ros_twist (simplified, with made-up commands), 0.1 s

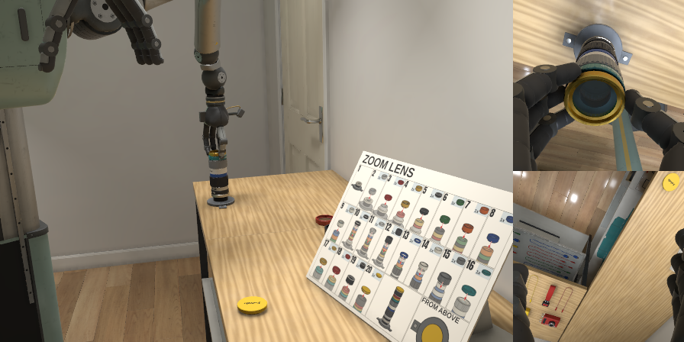R 514 45 1348, 0 0 -100, 0 100 0, 126, tips 0 -75 145, 23 74 147, 0 74 147, -23 74 147. L -127 680 1019, -1 0 -100, 96 -29 -1, 47, tips 0 30 144, 23 -24 145, 0 -35 147, -23 -27 145. Base. Camera 1231 -270 1363, -75 61 -24, 64 77 -5

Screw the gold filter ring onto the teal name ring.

right_twist: {linear: {x: 0.000, y: 0.000, z: 0.000}, angular: {x: 0.00, y: 0.00, z: 0.00}}
right_gripper: {position: 0.126}
right_thumb: {thumb_x: 0.000, thumb_y: 0.000, thumb_z: 0.000}
right_index: {index_x: 0.000, index_y: 0.000, index_z: 0.000}
right_middle: {middle_x: 0.000, middle_y: 0.000, middle_z: 0.000}
right_ring: {ring_x: 0.000, ring_y: 0.000, ring_z: 0.000}
left_twist: {linear: {x: -0.002, y: 0.007, z: 0.023}, angular: {x: 0.00, y: 0.00, z: 0.00}}
left_gripper: {position: 0.032}
left_thumb: {thumb_x: 0.000, thumb_y: 0.000, thumb_z: 0.000}
left_index: {index_x: 0.000, index_y: 0.000, index_z: 0.000}
left_middle: {middle_x: 0.000, middle_y: 0.000, middle_z: 0.000}
left_ring: {ring_x: 0.000, ring_y: 0.000, ring_z: 0.000}
cmd_vel: {linear: {x: 0.000, y: 0.000}, angular: {z: 0.00}}
